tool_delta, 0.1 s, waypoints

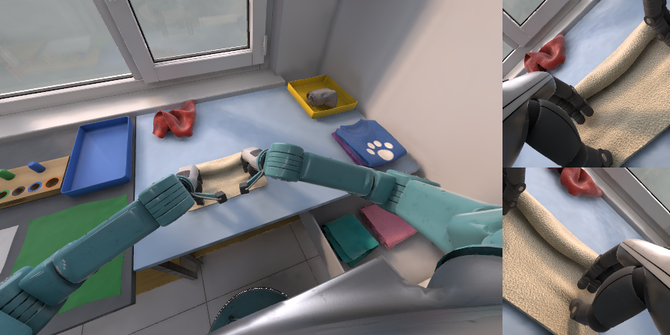R -4 474 312, -7 100 3, -39 -6 92, 20, tips 17 35 121, 21 66 123, 4 73 123. L -152 473 253, 4 100 7, 29 5 -95, 49, tips 16 -13 125, 21 -77 126, 4 -76 125. Base. Head -20 54. Camera 1203, 0 81 58, 100 0 0

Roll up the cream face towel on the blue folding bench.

R500494496499500500485t499501500i500496501m500494501 L499505496501499500482t500491500i500508500m500507500 B500500500 E503498
